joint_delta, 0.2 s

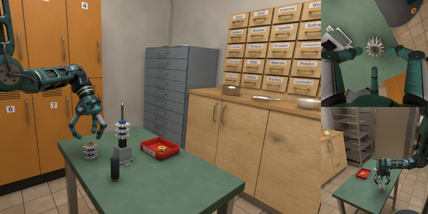R joints -26 -7 101 -40 -98 -87, 337 46 96, 0 0 -100, -31 95 0, 64, tips 0 -40 147, 35 20 147, -35 20 147. Torso joints 811. Base. Camera 25 -658 391, 68 69 -23, 72 -69 4

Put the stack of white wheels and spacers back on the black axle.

R500501466502525521499t500500500i499500500m500500500 B500500500
